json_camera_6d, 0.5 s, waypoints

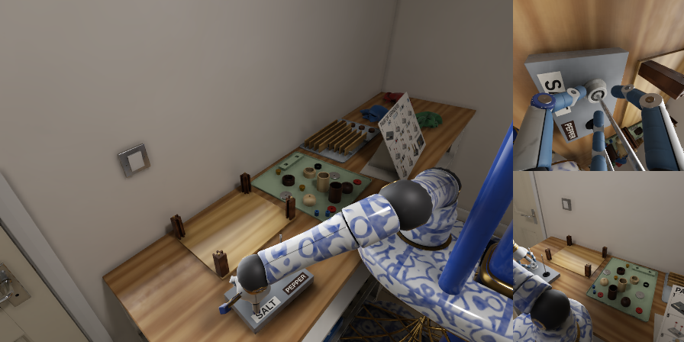R -12 336 835, -3 49 87, -19 -86 48, 44, tips 0 -30 147, 26 15 147, -25 15 147. Base. Camera 812, -6 -82 -56
{"arm": {"position": [-0.012, 0.336, 0.835], "rotation": [-0.982, 0.148, -0.117, -0.186, -0.859, 0.477], "gripper": 0.044, "thumb": [0.000, -0.030, 0.147], "index": [0.026, 0.015, 0.147], "middle": [-0.025, 0.015, 0.147]}, "base": [0.000, 0.000, 0.000]}

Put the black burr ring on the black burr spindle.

{"arm": {"position": [-0.017, 0.278, 0.794], "rotation": [-0.982, 0.150, -0.117, -0.190, -0.785, 0.590], "gripper": 0.045, "thumb": [0.000, -0.031, 0.147], "index": [0.027, 0.016, 0.147], "middle": [-0.026, 0.016, 0.147]}, "base": [0.000, 0.000, 0.000]}
